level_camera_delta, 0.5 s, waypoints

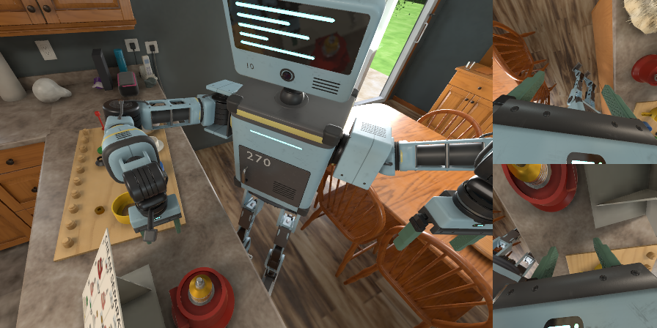R -192 587 325, 0 100 -1, -90 0 -44, 68. L 391 409 223, 0 100 0, -100 0 -1, 110. Base. Camera 797, 4 69 72, 100 -6 0

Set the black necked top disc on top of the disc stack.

R372525628500550500478 L500500500500500500500
